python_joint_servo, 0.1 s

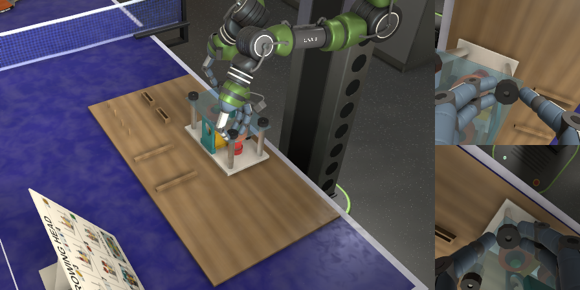R joints -56 -7 104 -40 -105 -82, 316 3 147, 0 0 -100, -64 77 0, 26, tips 0 -23 145, 12 20 146, -12 21 147. L joints -8 -17 113 -18 -60 -152, 414 203 146, -1 0 -100, 96 28 0, 26, tips 0 22 145, 12 -21 146, -12 -20 146. Torso joints 759. Base. Camera 948 938 901, -42 -62 -66, -84 54 2
right.servo_j([-0.973, -0.123, 1.820, -0.700, -1.841, -1.440])
right.gripper.move(0.026)
right.move_thumb(0.000, -0.023, 0.145)
right.move_index(0.012, 0.020, 0.146)
right.move_middle(-0.012, 0.021, 0.147)
left.servo_j([-0.144, -0.302, 1.976, -0.313, -1.048, -2.648])
left.gripper.move(0.026)
left.move_thumb(0.000, 0.022, 0.145)
left.move_index(0.012, -0.021, 0.146)
left.move_middle(-0.012, -0.020, 0.146)
torso.move(0.759)
base.move(0.000, 0.000, 0.000)

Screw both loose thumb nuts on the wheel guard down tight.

right.servo_j([-0.971, -0.221, 1.910, -0.672, -1.491, -1.851])
right.gripper.move(0.031)
right.move_thumb(0.000, -0.024, 0.145)
right.move_index(0.012, 0.022, 0.146)
right.move_middle(-0.012, 0.023, 0.147)
left.servo_j([-0.239, -0.234, 1.921, -0.612, -1.346, -2.049])
left.gripper.move(0.031)
left.move_thumb(0.000, 0.024, 0.145)
left.move_index(0.012, -0.023, 0.146)
left.move_middle(-0.012, -0.023, 0.146)
